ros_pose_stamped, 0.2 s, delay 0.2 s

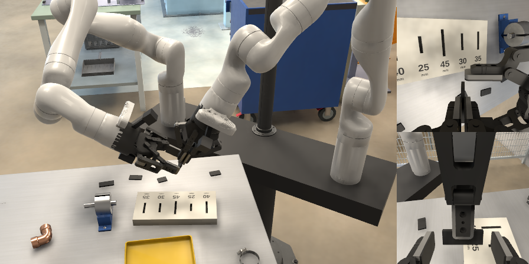R 513 1 120, -43 75 -50, 87 50 0, 62. L 497 29 135, 24 -43 -87, 43 -75 49, 3. Camera 1167 498 721, -71 -46 -54, -53 85 -2
right_pose: {position: {x: 0.5132, y: 0.0005, z: 0.1204}, orientation: {x: -0.433, y: -0.749, z: -0.251, w: 0.434}}
right_gripper: {position: 0.0620}
left_pose: {position: {x: 0.4968, y: 0.0293, z: 0.1347}, orientation: {x: 0.935, y: 0.249, z: 0.064, w: 0.246}}
left_gripper: {position: 0.0029}

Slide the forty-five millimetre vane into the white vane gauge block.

right_pose: {position: {x: 0.5203, y: -0.0183, z: 0.1303}, orientation: {x: -0.433, y: -0.749, z: -0.251, w: 0.434}}
left_pose: {position: {x: 0.5002, y: 0.0289, z: 0.1323}, orientation: {x: 0.936, y: 0.251, z: 0.063, w: 0.238}}
left_gripper: {position: 0.0002}
